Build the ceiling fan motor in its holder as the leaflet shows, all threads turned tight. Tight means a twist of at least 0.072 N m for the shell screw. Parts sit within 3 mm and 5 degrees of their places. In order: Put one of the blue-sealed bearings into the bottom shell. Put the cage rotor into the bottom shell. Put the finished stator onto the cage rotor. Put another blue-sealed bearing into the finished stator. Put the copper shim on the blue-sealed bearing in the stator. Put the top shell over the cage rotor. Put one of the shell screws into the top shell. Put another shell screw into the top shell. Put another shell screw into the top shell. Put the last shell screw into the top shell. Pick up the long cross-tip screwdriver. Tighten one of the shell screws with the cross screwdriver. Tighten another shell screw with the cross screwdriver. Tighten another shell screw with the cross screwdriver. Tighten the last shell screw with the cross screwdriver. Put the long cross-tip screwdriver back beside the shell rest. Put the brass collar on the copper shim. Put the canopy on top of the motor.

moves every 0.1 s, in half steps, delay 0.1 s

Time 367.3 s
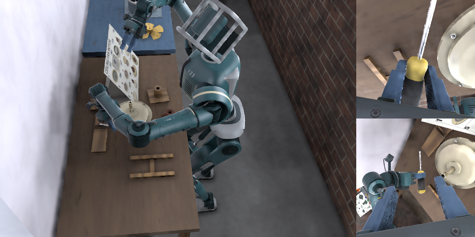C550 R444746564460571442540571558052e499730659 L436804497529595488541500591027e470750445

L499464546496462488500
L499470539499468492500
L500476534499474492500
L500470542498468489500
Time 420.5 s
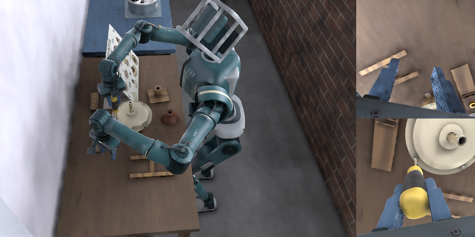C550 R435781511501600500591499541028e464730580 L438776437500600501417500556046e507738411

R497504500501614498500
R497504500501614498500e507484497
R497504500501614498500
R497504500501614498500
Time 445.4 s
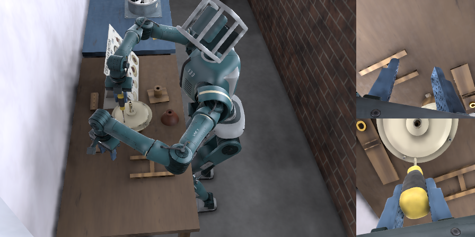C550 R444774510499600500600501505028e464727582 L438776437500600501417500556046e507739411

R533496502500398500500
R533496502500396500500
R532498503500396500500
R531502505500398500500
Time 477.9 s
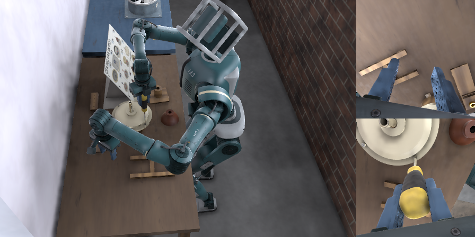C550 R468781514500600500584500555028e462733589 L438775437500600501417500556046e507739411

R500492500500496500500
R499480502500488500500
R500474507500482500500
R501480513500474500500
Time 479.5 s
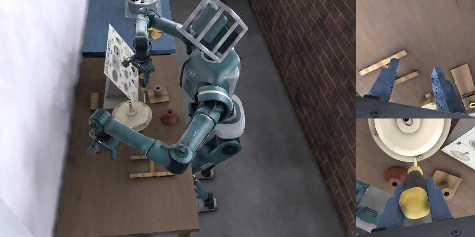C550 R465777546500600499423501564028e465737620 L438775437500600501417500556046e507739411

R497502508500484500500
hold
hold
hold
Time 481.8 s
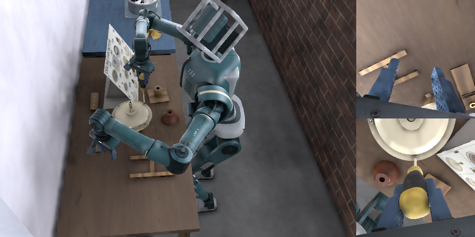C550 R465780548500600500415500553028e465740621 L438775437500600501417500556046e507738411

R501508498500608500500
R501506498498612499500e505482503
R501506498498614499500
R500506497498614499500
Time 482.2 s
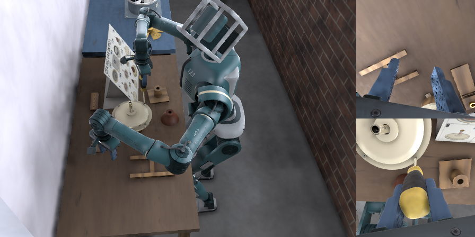C550 R465781548500600501464499593028e465737622 L438776437500600501417500556046e507738411

R500506497501612498500
R500506497500612500500e504480501
R500506497498612499500
R498506499498614499500
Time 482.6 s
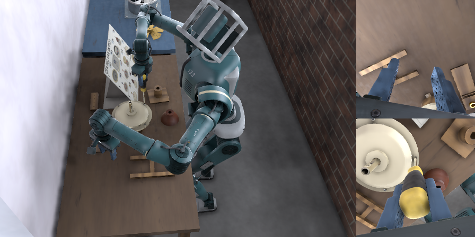C550 R465781547500600501557499582028e466733622 L438776437500600501417500556046e507738411

R498506499498614499500
R498506499500612500500e507476500
R498508499500612500500
R497508500498614499500
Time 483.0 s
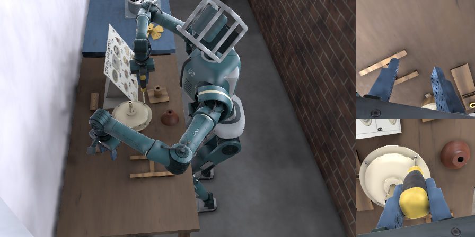C550 R465781547500600501599500511028e468728622 L438775437500600501417500556046e507738411

R497508500498614499500
R497508500498612499500e510476500
R497508500500612500500
R497508500500614500500
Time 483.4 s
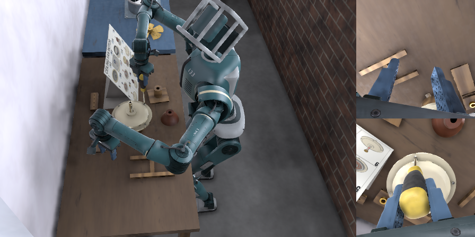C550 R464781547500600500574500432028e470723622 L438776437500600501417500556046e507738411

R498508503500614500500
R498508503500612500500
R499508504500612500500e514472498
R500508503500606500500e515470496
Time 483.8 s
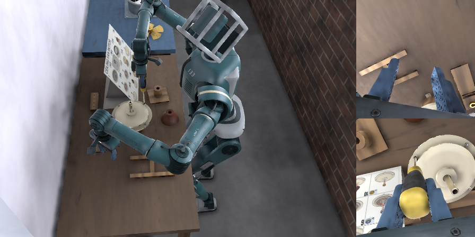C550 R464781548500600500497500400028e472719622 L438775437500600501417500556046e507738411

R499508502500566500500
hold
R499508502500504500500
hold
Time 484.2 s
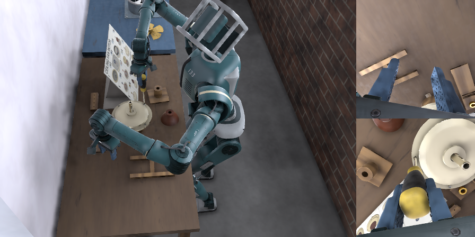C550 R464781548500600500449500414028e474714621 L438775437500600501417500556046e507738411

R500506500
R500500500502492501500
R500492500500478500500
R500492500500442500500
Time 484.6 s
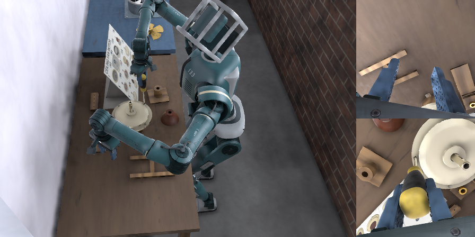C550 R464781548500600500451500413028e474714621 L438776437500600501417500556046e507739411

R500494497500408500500
R498498496499394502500
R500500497499390502500
R501500498502390501500e490520500
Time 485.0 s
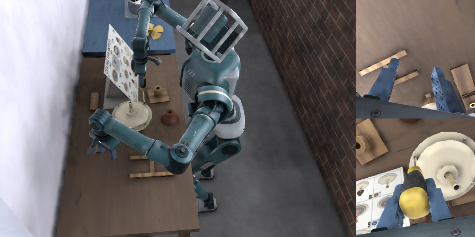C550 R464779548500600500509500400028e472719622 L438775437500600501417500556046e507738411

R502500497502390501500
R502500497500390500500
R503500500500390500500
R502500501499390502500e493520503
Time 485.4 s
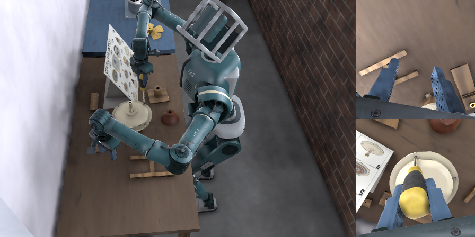C550 R464779547500600500581500441028e469724622 L438776437500600501417500556046e507738411

R503500500499390502500
R503500500500390500500
R502500501502390501500
R502500501502390501500
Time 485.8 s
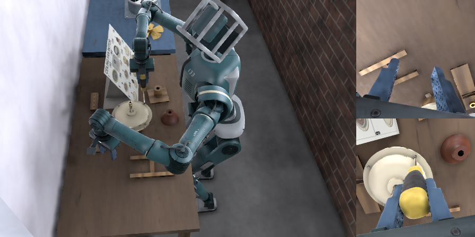C550 R465779547500600500599500511028e467730622 L438775437500600501417500556046e507738411

R503500502500390500500e496516499
R502500501500390500500
R500500503499390502500
R500500503500390500500
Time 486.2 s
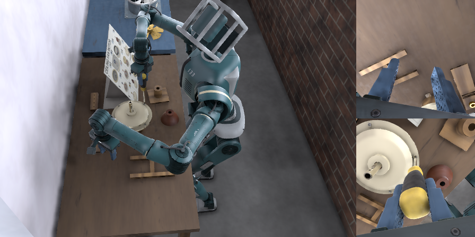C550 R465779547500600500549500587028e466734622 L438775437500600501417500556046e507738411

R500500503502390501500
R499500502500390503500e497514498
R499500502502390501500
R499500502500390500500e502496504
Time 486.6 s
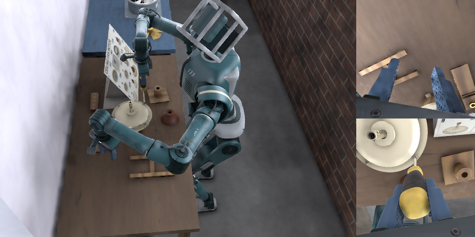C550 R465779548500600500468500595028e465738622 L438776437500600501417500556046e507738411

R499500502500396500500e504490505
R499498502500436500500
R500500500500478500500
R500500500
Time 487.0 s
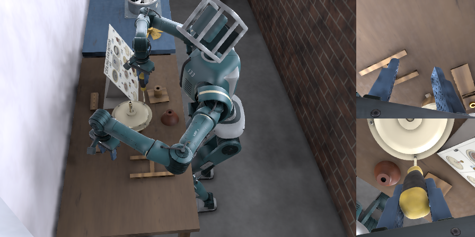C550 R465779548500600500416500554028e465738622 L438776437500600501417500556046e507738411

hold
R500500500
R500506500
R500510500500508500500
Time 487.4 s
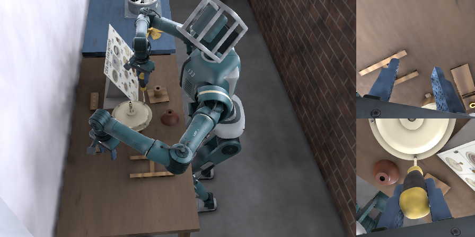C550 R465780548500600500414500551028e465738622 L438776437500600501417500556046e507738411

R502508501500548500500
R503504500500590500500e505480503
R501504498501610498500
R501504498500614497500
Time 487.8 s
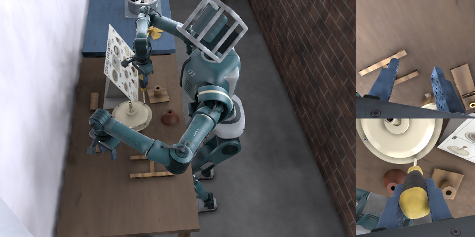C550 R465781548500600500437500578028e466737623 L438775437500600501417500556046e507738411

R501504498500614497500
R501504498501614498500
R500504497501614498500e506476499
R500504497498614499500
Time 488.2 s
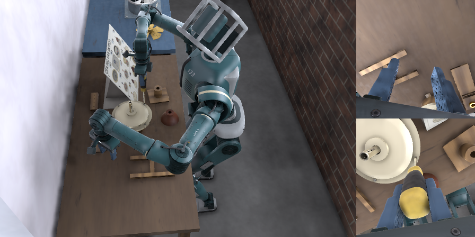C550 R465781548500600500529500596028e467733622 L438776437500600501417500556046e507738411

R500504497498614499500
R500504497498614499500
R498504499498614499500e508476499
R498504499498614499500
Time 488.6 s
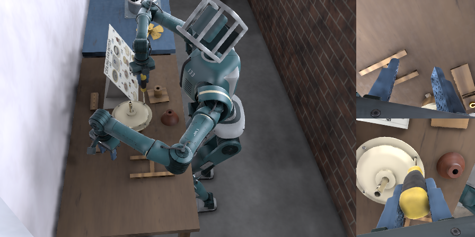C550 R465781547500600500592500540028e468728622 L438776437500600501417500556046e507738411

R498504499498614499500
R497504498498614499500e510476497
R497504500500614497500
R497504500498614499500
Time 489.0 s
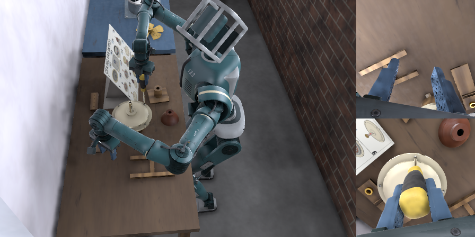C550 R464781547500600500590500456028e470723622 L438776437500600501417500556046e507739411

R499504502498614499500
R499504502500614500500e512470496
R499504502500614500500
R499504502500614500500
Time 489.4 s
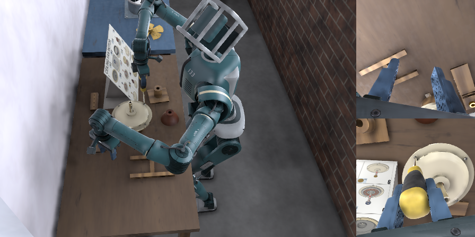C550 R464781548500600500524500403028e473717622 L438775437500600501417500556046e507738411

R499504502500614500500e516470494
R500504503500604500500
R502498501500560500500
R500490500500506500500
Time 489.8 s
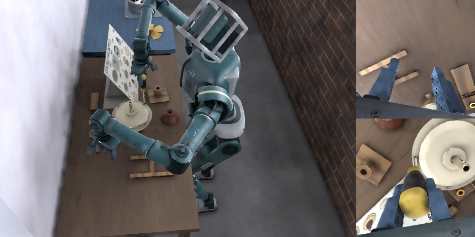C550 R464781548500600500449500414028e476711621 L438776437500600501417500556046e507739411

R498490499500450500500
R498494499500408500500
R500500497500392500500e485524504
R500500497500388503500
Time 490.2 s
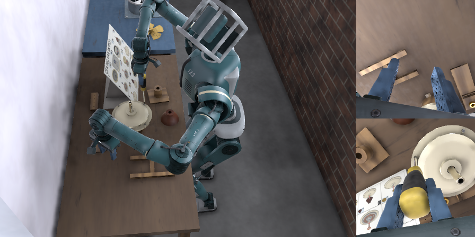C550 R464779548500600500492500400028e475713621 L438775437500600501417500556046e507738411

R502500497500388503500
R501500498500388500500
R501500498500388500500
R501500498502388501500e490522500
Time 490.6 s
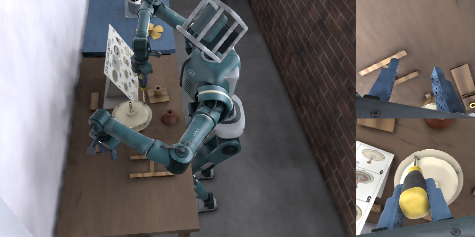C550 R464779547500600500571500429028e471719622 L438776437500600501417500556046e507738411

R503500500502388501500
R503500500500388500500
R503500500500388500500e492522501
R502500501502388501500
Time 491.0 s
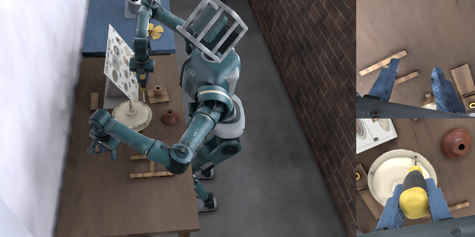C550 R465779547500600500600500507028e469725622 L438776437500600501417500556046e507738411

R503500502502388501500
R503500502500390500500
R502500501500390500500e496516502
R502500501500388500500
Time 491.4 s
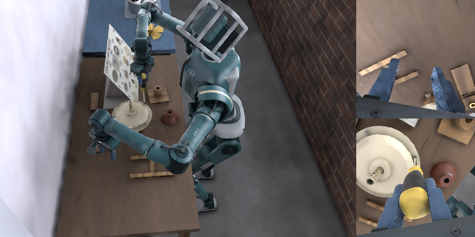C550 R465779547500600500561500580028e467730622 L438776437500600501417500556046e507738411

R500498503502388501500
R499500504502388501500
R500500503502388501500
R499500502500388500500e497514498
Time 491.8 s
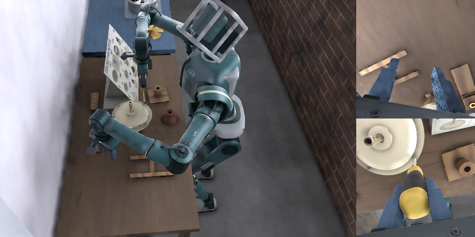C550 R465779548500600500479500598028e466735622 L438776437500600501417500556046e507738411

R497500500500388500500
R499500502500396500500
R499500502502436501500
R500500500499478502500
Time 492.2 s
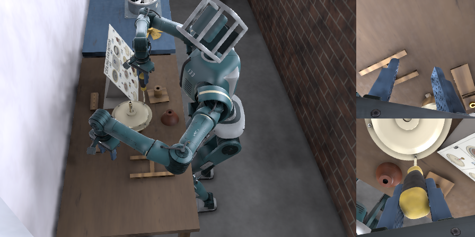C550 R465779548500600500416500555028e465739622 L438776437500600501417500556046e507738411

R500500500500496500500
hold
hold
R500506500
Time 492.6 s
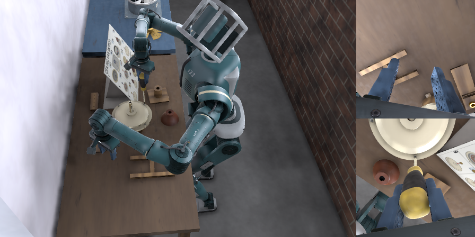C550 R465779548500600500414500551028e465739622 L438776437500600501417500556046e507738411

R501512498500508500500
R501510498500548500500
R501504498500592500500
R501504498498610499500e504482501
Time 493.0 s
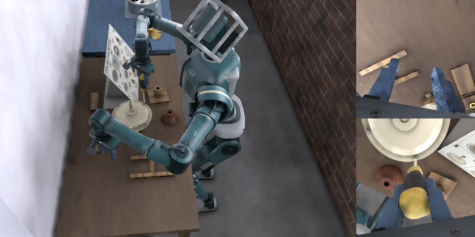C550 R465781548500600500430500571028e465739622 L438775437500600501417500556046e507738411

R501504498498614499500
R500504497498614499500
R500504497498614499500
R500504497498614499500e507474497
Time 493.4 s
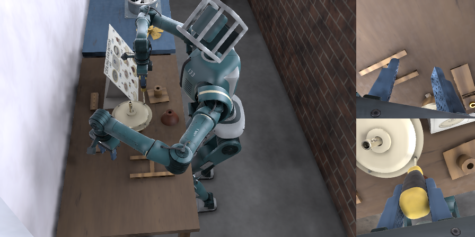C550 R465781548500600500508500600028e466735622 L438776437500600501417500556046e507738411

R500504497498614499500
R500504497498614499500
R498504496498614499500
R497504498498614499500
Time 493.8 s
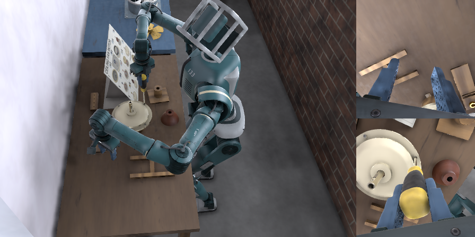C550 R465781547499600500581500559028e467730622 L438776437500600501417500556046e507738411

R497504498498614499500e507478500
R498504499498614499500
R498504499498614499500
R498504499498614499500
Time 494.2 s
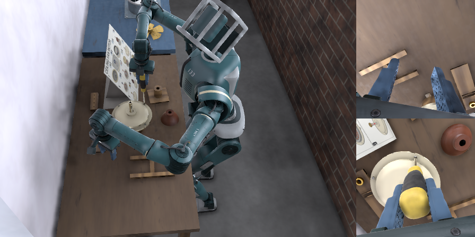C550 R464781547500600500597500476028e469726622 L438775437500600501417500556046e507738411

R497504500498614499500e511472498
R497504500498614499500
R499504502498614499500
R499504502498614499500
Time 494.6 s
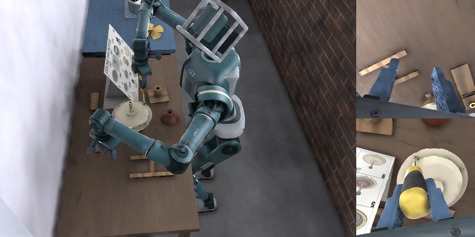C550 R464781547500600500545500411028e471720622 L438775437500600501417500556046e507738411

R499504502498614499500
R500504500500614500500e516468494
R502504501500604500500
R502498501500560500500
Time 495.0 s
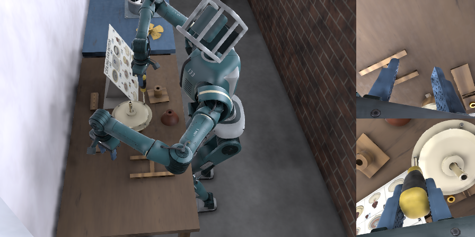C550 R464781548500600500462500408028e474714621 L438776437500600501417500556046e507738411

R500490500500506500500
R498490499500450500500
R500494497499408502500
R500498497500392500500
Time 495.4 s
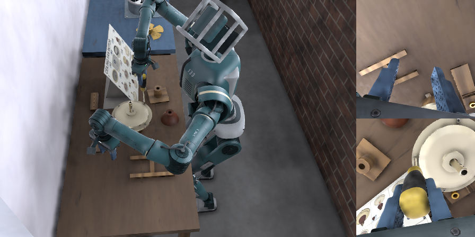C550 R464780548500600500472500404028e475713621 L438775437500600501417500556046e507739411

R500500497502388501500e487522501
R500500497502388501500
R502500497500388500500
R503500500500388500500
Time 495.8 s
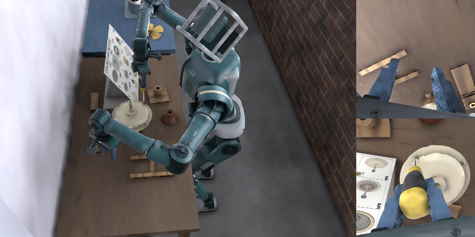C550 R464779547500600500554501416028e471719622 L438775437500600501417500556046e507738411

R503500500499388502500
R503500500500388500500e493520500
R503500500502388501500
R501500498502390501500
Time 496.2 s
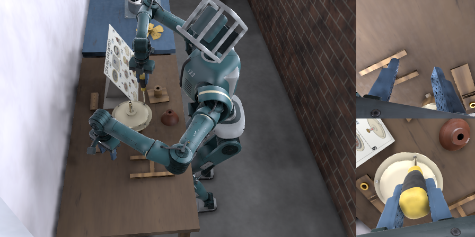C550 R464779547500600500597500475028e469725622 L438776437500600501417500556046e507739411

R502500501502388501500
R502500501500388500500e493520503
R503500502500388500500
R503500502502388501500
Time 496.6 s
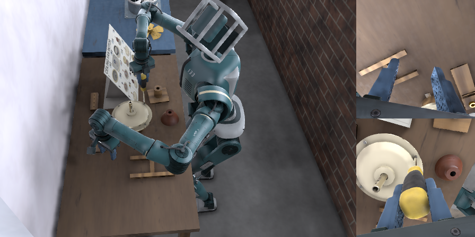C550 R465779547500600500576500565028e467730622 L438775437500600501417500556046e507738411

R500500503502388501500
R500500503500388500500e496520502
R500500503500388500500
R499500502502388501500
